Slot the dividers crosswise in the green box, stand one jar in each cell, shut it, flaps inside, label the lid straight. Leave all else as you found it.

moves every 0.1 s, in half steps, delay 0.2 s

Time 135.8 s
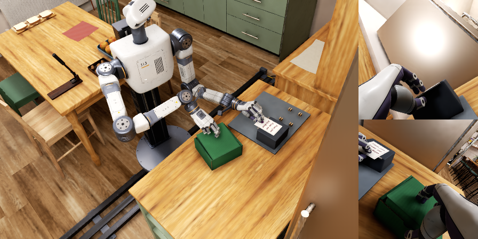C548 R509796491520598494564482425070t515504624i524590625m506588626r490541566l478539559e411755468 L571801506564543436469590530009t515466625i524444626m506441626r490460566l478461559e482823605

Rm500497499 L500498500t500494499i499500499m500504499
R497508504507500501500 L502478499t500495498i499505498m500502498
R495516507513500503500 L502454499t501491497i498508498m500504497r500500498l501500498
R495522507513500505500m500499500 L500438500t501489496i498509498m499506497r500500497e546494513
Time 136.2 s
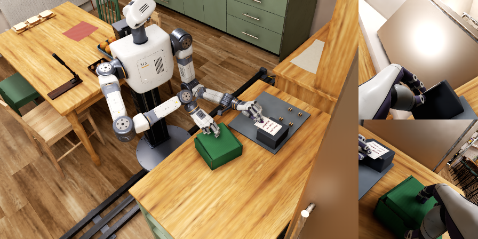C548 R509796491520598494564482425069t515504624i524590625m506588625r490541566l478539559e411755468 L571801507564542436469591529001t515462625i524446626m506446626r490460566l478461559e482823605

R497520504509500505500 L498434501m500504498l501500497
R499514503 L500432500t501489496m500505498r500500497
R501504502m500499501 L500436500m500504498r500500497l501500498
R500484500m500500501 L499458498l500500498
